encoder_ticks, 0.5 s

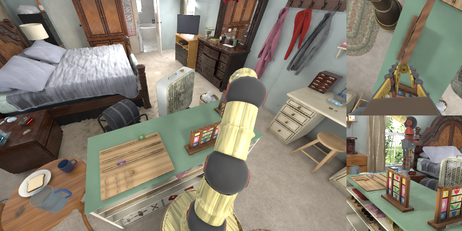R joints 61 22 23 72 0 64 -161, 347 -578 295, 0 1 -100, 99 17 0, 24. Torso joints 293. Base. Camera 39 132 950, 56 -45 -69, -63 -78 0
2747,2293,2307,2869,2052,2775,212,24,293,0,0,2048

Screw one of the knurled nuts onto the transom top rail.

2762,2329,2305,2841,2047,2767,204,0,293,0,0,2048
